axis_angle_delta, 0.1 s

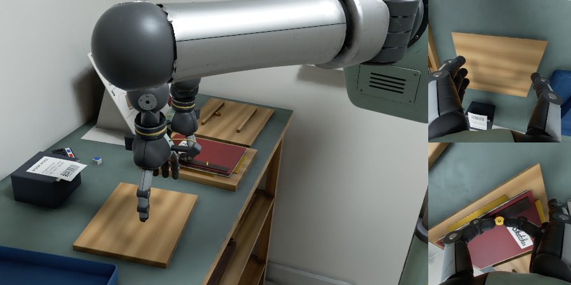R 543 28 40, 8 -2 -100, 97 -24 8, 12, tips 0 -16 128, 23 87 140, 0 14 130, -23 87 140. L 428 280 111, 4 -13 -99, -31 94 -14, 118, tips 0 69 145, 23 -67 147, 0 -67 147, -23 -67 147. Base. Camera -74 935 654, 44 -77 -46, -86 -51 5

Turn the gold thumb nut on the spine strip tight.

right position: -0.1 0.0 -0.2; rotation: -0.02 0.02 1.00 2.0; gripper: 1.4; thumb: 0.0 -0.1 0.0; index: 0.0 0.0 0.0; middle: 0.0 0.1 0.0; ring: 0.0 -0.1 0.1
left position: 0.0 0.0 0.0; gripper: 11.8; thumb: 0.0 0.0 0.0; index: 0.0 0.0 0.0; middle: 0.0 0.0 0.0; ring: 0.0 0.0 0.0
base: 0.0 0.0 0.0
